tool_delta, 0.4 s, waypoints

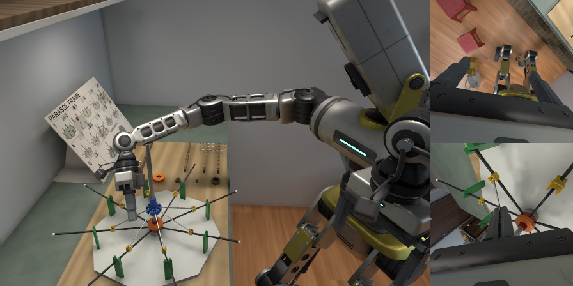R -208 598 588, 19 74 -64, -3 66 75, 2. L 258 379 315, 0 100 0, -43 0 90, 110. Base. Camera 701, 2 52 86, 100 -3 0

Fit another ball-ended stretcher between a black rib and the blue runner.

R500500500500499501522 B500500500
